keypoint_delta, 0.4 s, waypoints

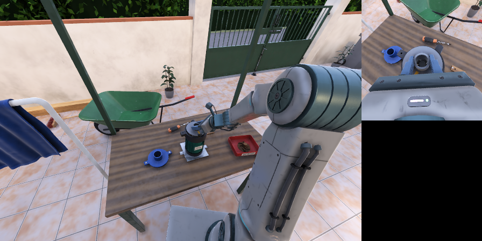R 87 518 526, -58 65 48, 63 -1 77, 40. Base. Head 7 42. Camera 750, 0 67 74, 100 0 0

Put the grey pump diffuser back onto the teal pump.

R500519500506499508494500493 B500500500 E499500
